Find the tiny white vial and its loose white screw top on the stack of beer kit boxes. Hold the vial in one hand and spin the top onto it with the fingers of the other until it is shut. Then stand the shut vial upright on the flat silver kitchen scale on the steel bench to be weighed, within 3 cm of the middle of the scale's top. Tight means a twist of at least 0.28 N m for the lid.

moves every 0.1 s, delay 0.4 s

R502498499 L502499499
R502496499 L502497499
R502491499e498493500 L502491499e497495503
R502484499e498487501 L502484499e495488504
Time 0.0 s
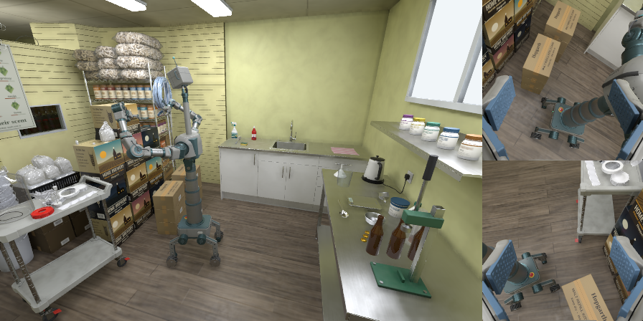C520 R296578811468552421408503539096e379596860 L288569673498552585595474519096e319611603

R502478499e498480500 L502478499e496482504
R502473499e498475498 L502474499e495478506
R502475499e498477499 L501475499e496479505
R501478499e499478500 L501477499e497480503
R501478499e499479500 L501479499e498481502
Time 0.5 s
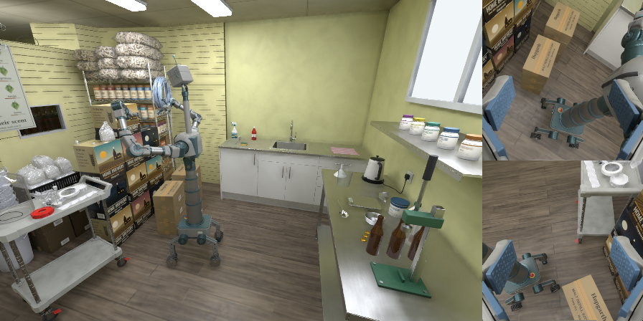C520 R297572811468552421408503539096e378590860 L288563673498552585595473519096e317606605

R501478499e499479500 L501479499e498481502
R501478499e499479500 L501478499e498481502
R501477498e499477500 L502477499e498479502
R502477499e499478500 L502477499e498480502
R502478499e499479500 L501478499e498481502
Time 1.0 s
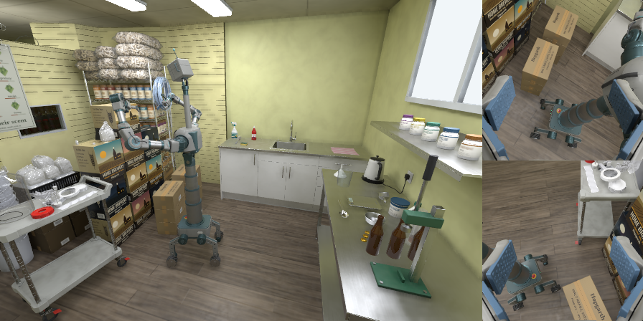C520 R297559811468552421408503539096e378578860 L288551673498552585595473519096e316595606

R501478499e498480500 L501479499e498481501
R501482499e498483502 L502483498e499484499
R502489499e499489502 L502489498e499490499
R502495498
hold
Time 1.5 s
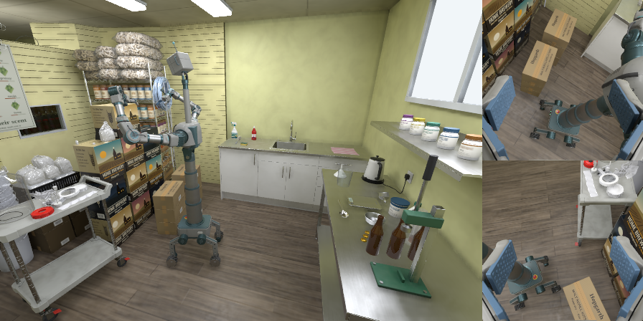C520 R296548811468552421408503539096e378567860 L287539673498552585595473519096e315584607

hold
hold
R502498499
B502500500
B508500500
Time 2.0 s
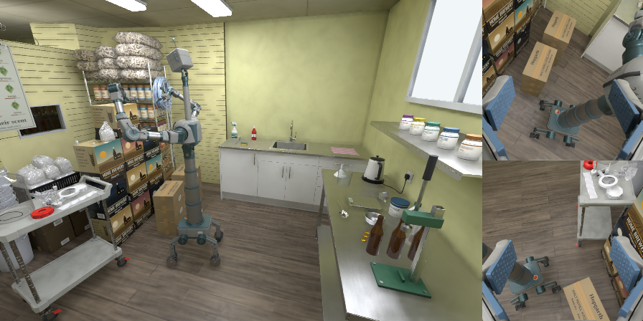C520 R296545811468552421408503539096e378564861 L287537673498552585595473519096e315581607

B518500501
B528499501
B538499501
B547499502
B555498502
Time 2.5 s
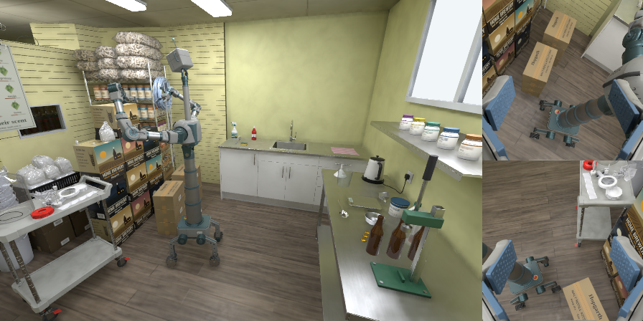C520 R294545811468552421408502539096e374564861 L286537673497552585595474519096e312581607

B561498502
B565498503
B567499503
B568499503
B565499502
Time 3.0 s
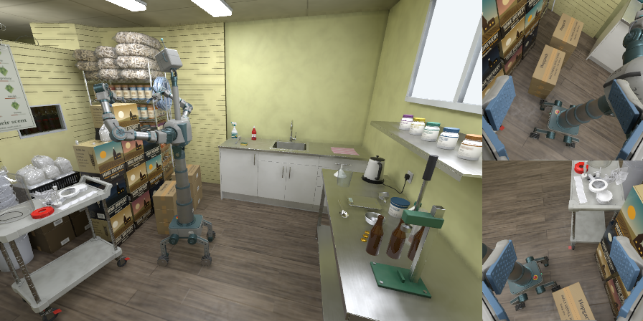C520 R266545811468552421408503538096e346564862 L258537673497552585594474519096e286581607

B561498502
B557498502
B551499502
B542499502
B533499502
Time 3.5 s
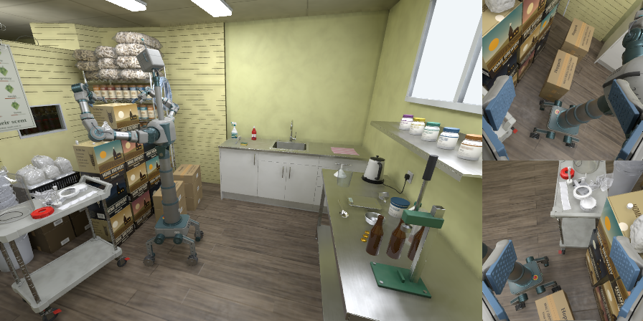C520 R228545811469552420407503537096e310564862 L222537673496552585594473520096e252581607

B523499501
B513500500
hold
hold
hold
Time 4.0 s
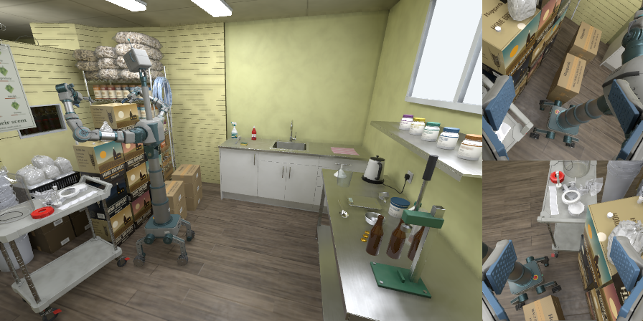C520 R206545811470552420407503537096e288565863 L201537673496552585594473521096e231581607

hold
hold
hold
hold
hold
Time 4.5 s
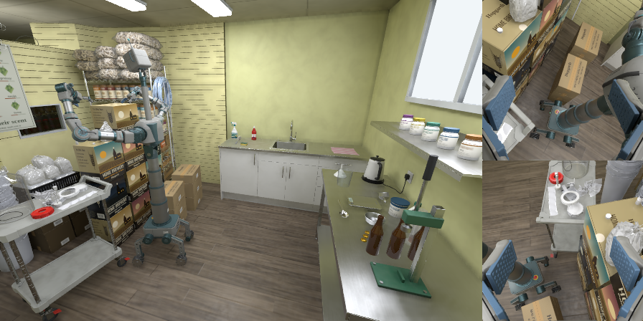C520 R207545811470552420407502537096e287564863 L202537673495552585594474521096e230581607

hold
R505501494499501500500 L499501500500499500500
R508504488497502499495 L495505503500497499494
R513507480495503498500 L490511507500494499500
R518512472493505498490 L486515509501492499488
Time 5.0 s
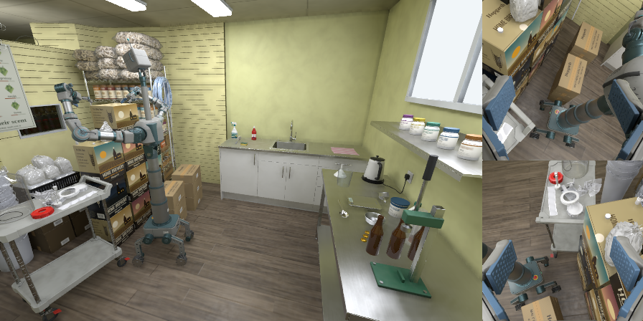C520 R207545811470552420407503537096e287564862 L201537673496552585594473521096e230581607

R523518463490506497500 L481521513501489498500
R524523457488506495492 L477525516501487498493
R519528453487505493500 L475528517501487499500
R512533451487503492491e456565498 L473529518500486499493e500510498
R502536454488500490500e474542495 L472530517500487500500e499513499
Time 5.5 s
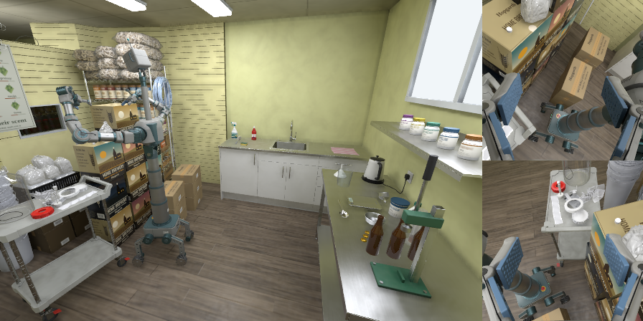C520 R215553796465543417411512544083e288580868 L193546679485552584589471534082e230586606

R496538458490498489490 L475529516501488501494
R492533465494496490500 L481525514501490501500
R488527473497495492500e488498498 L486520511500492502500
R485525478498495493492e472513492 L487518510500493502493
R477528477500493492500e453527483 L483521512500492502500
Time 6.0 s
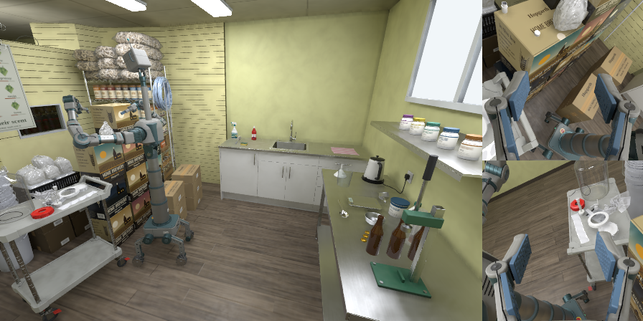C520 R217570774468531410416534542061e272607868 L179561688468552579580470552064e230593605

R467533474504490490492 L478526515499491503493
R461536473508487490500 L476530517499491504500
R457535476512486492496 L477531517500492505494
R455533481517486495500 L480531517500493506500
R455530486520487497500 L482530518500494507497
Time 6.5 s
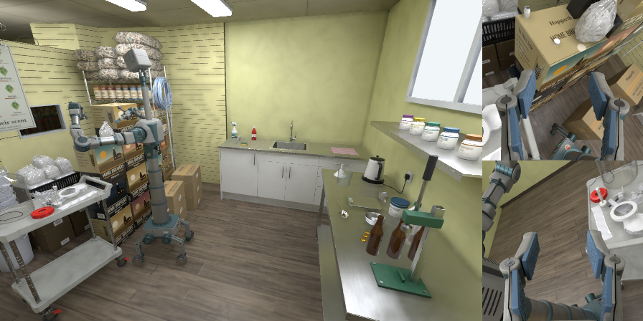C520 R203588759489535407418549529044e253615861 L168575697453551572571474565050e229598606

R455527491523488499500 L482529518500494508500
R454525496525489501500 L481530519500495508500
R453522501526491503500 L481531520500496508500
R454520504526493505500 L482531520500497509500
R457517507526494507500e477457464 L484530521501498510500
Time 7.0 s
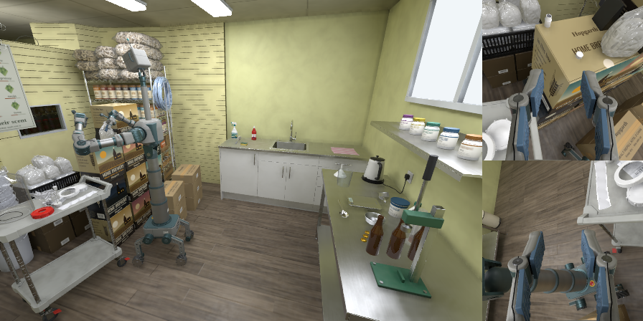C520 R178605751515564425415547523040e223616838 L156593707439544565566482573041e225607610

R458514510527495508500e484451466 L484530522501499510500
R459511513526497510500e487459464 L485530523501501510500
R461510513525497511500e489467461 L486528522502501510500
R465510513523498511500e492476463 L488528520502501509500
R471505512519499510500 L490521517501502508500
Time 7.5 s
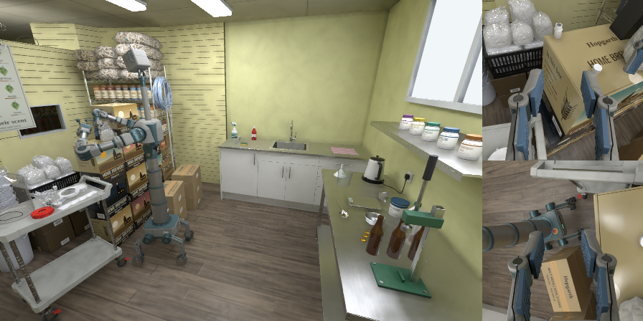C520 R155614753516590460409529529040e208596817 L147609718431534564565491575041e221620618

R480503509513500507500 L494514512501501506500
R488501507509500505500 L497508508501501504500
R495501505 L500504504
hold
L501499501
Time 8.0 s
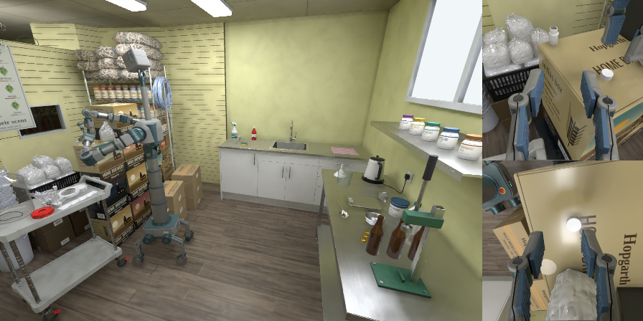C520 R137618758502600496405503532040e204584800 L140621727429522567568499573041e221632627

hold
hold
hold
hold
R504498501 L503497501
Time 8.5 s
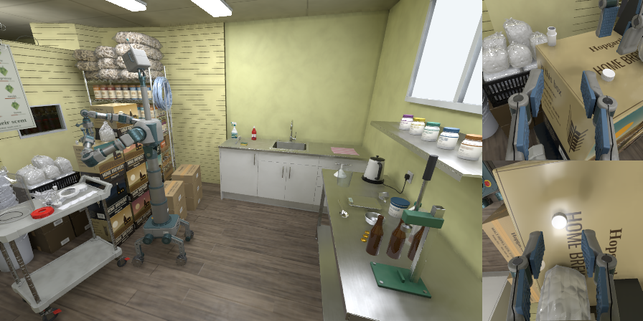C520 R136619759500600500405500532040e204584798 L140623729429521567569500572041e221633627

L503496501
hold
hold
hold
R504504502
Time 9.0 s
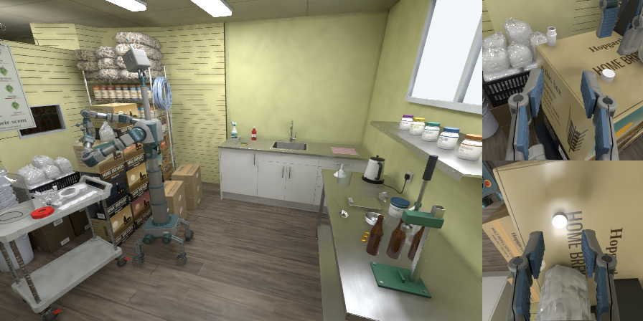C520 R136619759500600500405500532040e204584799 L140622729429521567569500572041e221633627

R505510503501499500497
R505516504
R505519504
R504518503
R503517502
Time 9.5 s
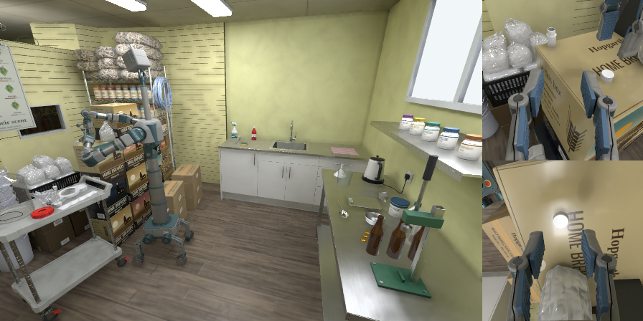C520 R137621760500600500405500531040e204585801 L140622729429521567569500572041e221633627

R502512501
R502509500
hold
hold
R502498501
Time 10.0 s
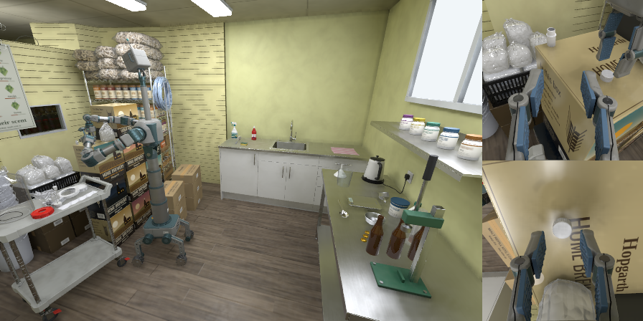C520 R138631761500600501405500531037e204591805 L140622729429521567569500572041e221633627

hold
R502499500500500500497
R502502500
R502505499499501500500
R502506500
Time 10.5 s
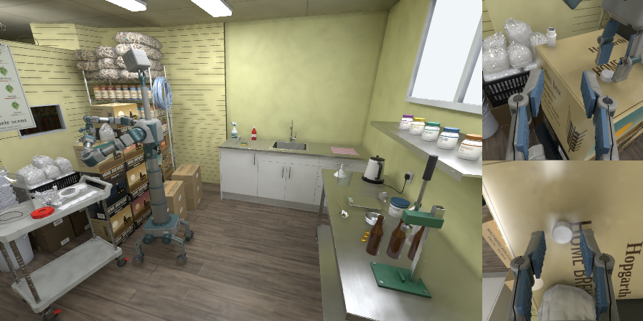C520 R138632761500600501405500531037e204591805 L140622729429521567569500572041e221633627

R502505500
R502503500
hold
hold
R502498500500500501466
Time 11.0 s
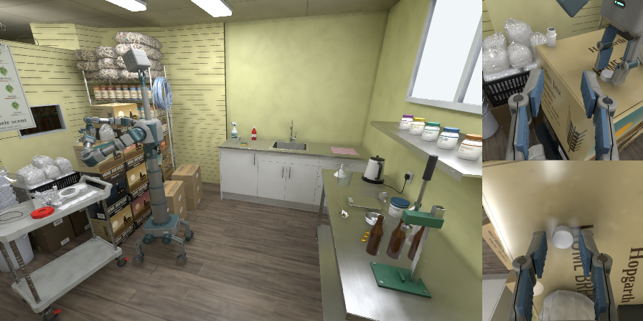C520 R138635761500600500405500532034e204593806 L140622729429521567569500572041e221633627

hold
R502498501500500500500
hold
hold
hold
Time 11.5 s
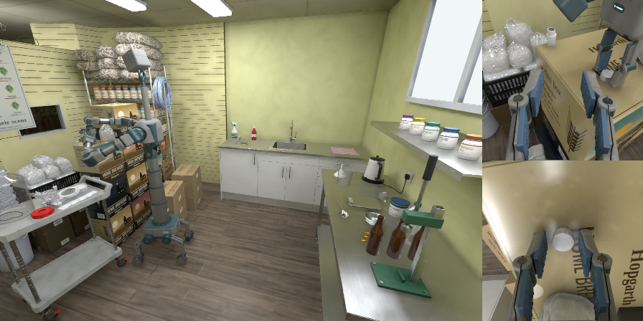C520 R138636761500600500405500532022e204593806 L140622729429521567569500572041e221633627

hold
R503494500
R505487500
R508479501
R512473502 L501499500
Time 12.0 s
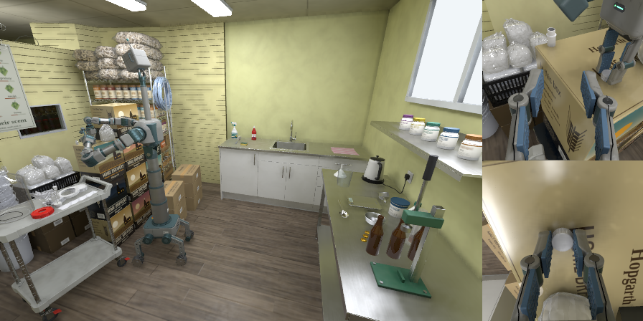C520 R138636761500600500405500532022e204593806 L140622729429521567569500572041e221633627

R520473504 L497499504499499500500
R528477505 L492499509499497499500
R534481507e510488523 L483499516499495498500
R537485508e512486525 L475500522498493497497
R536487508e512487522 L470501526497492497500
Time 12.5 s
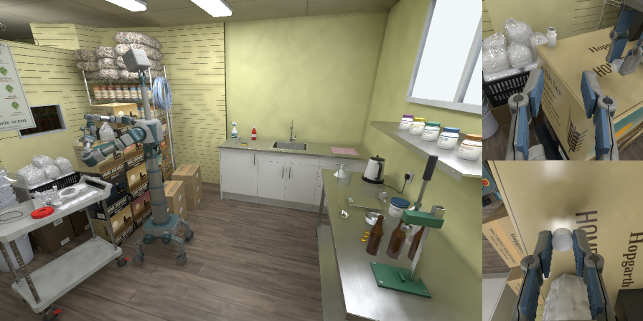C520 R143625762499600500405499532022e206589810 L139623729429521567568500573041e220633628

R533489507e512488519 L469501527497492497500
R526491505e509490513 L470501526497492496500
R517494502 L473499523497492497500
R509496500 L480500516498494498500
L488500508499496498500
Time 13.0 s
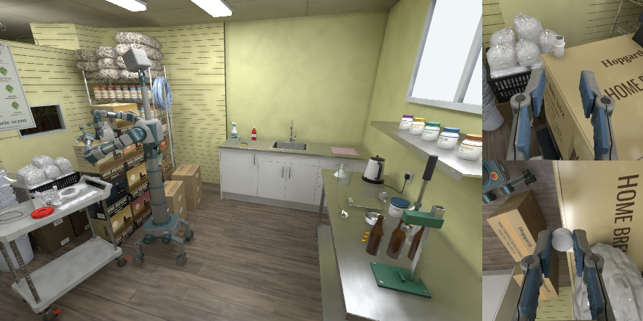C520 R161618765499600500405499532022e213582824 L125624741423528557559500580038e212631647

L495498502
hold
hold
hold
hold
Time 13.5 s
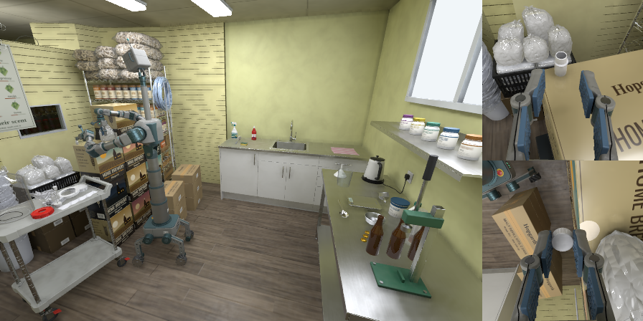C520 R165617766500600500405500532022e215580826 L115624750419533549552500585038e208626661

L501499499
R501499498
R501498498
R501498498
hold
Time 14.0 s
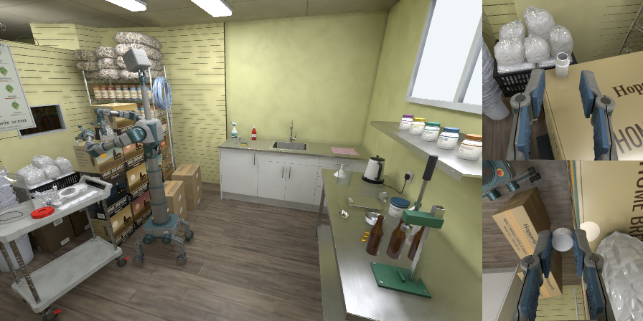C520 R165616766500600500405500532022e215580826 L115624749419533549552500585038e208626661

hold
hold
L498504501
L493510504
L488517507
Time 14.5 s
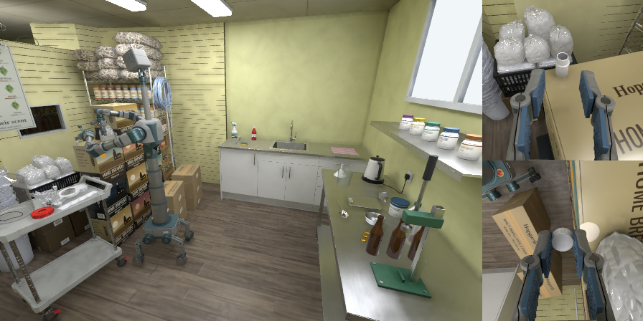C520 R165616766500600500405500532022e215580826 L115624749419533549552500585038e208626662

L486521508
L488519507
L492513505
L497506501
hold
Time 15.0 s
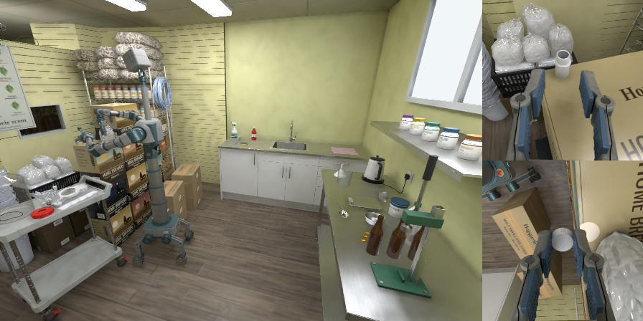C520 R165617766500600500405500532022e215580826 L109633753419533549552500585038e208627668

hold
hold
hold
L501498499
L499499501
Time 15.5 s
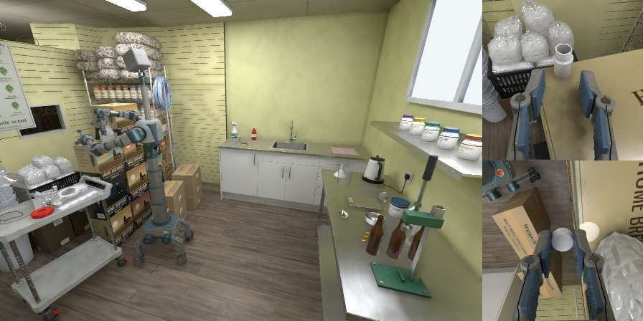C520 R165616766500600500405500532022e215580826 L107636754419533549552500585038e208628671

L496500503
L493501505501500501497
L491502506
L492501505500500500497
L494499504
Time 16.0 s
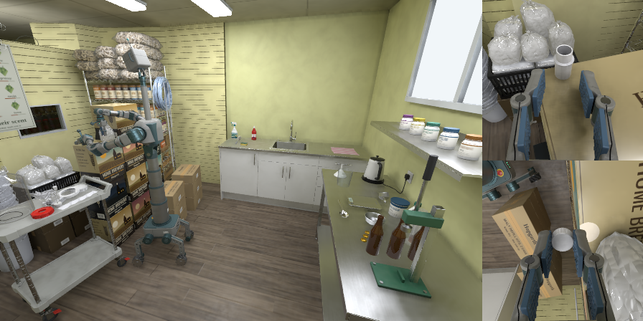C520 R165616766500600500405500532022e215580826 L105636755419533549552500585038e208627673

L495498503
L497499502
L499498501
hold
hold
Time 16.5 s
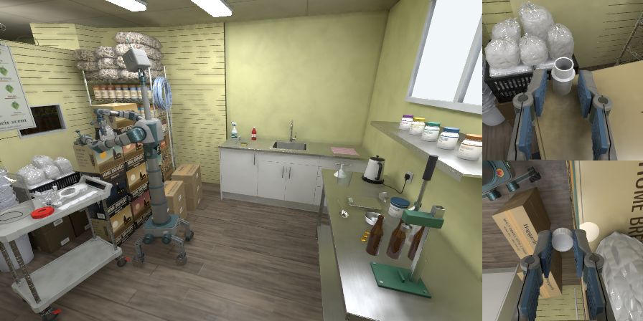C520 R165616766500600500405500532022e215580826 L100637759419532549552500585034e207622681

L503499498500499500466
hold
hold
hold
hold
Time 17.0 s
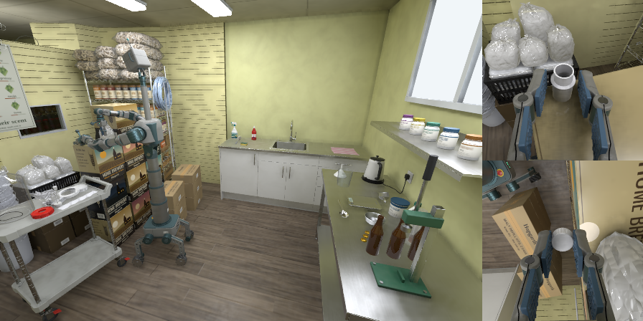C520 R165616766500600500405500532022e215580826 L099637759419532549552500586034e207621683

hold
hold
L504496498
L505493498500501500500
L511492496
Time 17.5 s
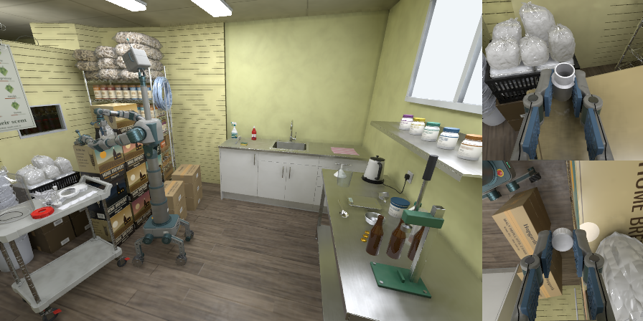C520 R165616766500600500405500532022e215580826 L099638759419532549551500586019e207621683

L519492493500502500500
L529494489500504500500e501513467
L536496487500505500500e503515462
L538497486501505500500e505515464
L538497487500505500500
